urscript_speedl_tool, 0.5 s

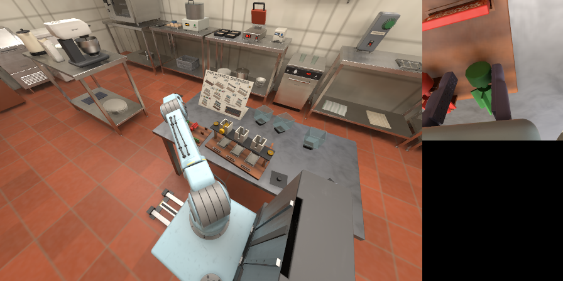R -236 733 796, 0 100 0, -85 0 52, 47. Base. Camera 778, 0 76 65, 100 0 0

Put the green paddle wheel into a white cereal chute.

speedl(in_tool([-0.001, -0.001, 0.013, 0.00, 0.00, 0.00]), a=5)
rq_move(88)
set_base([0.000, 0.000, 0.000])
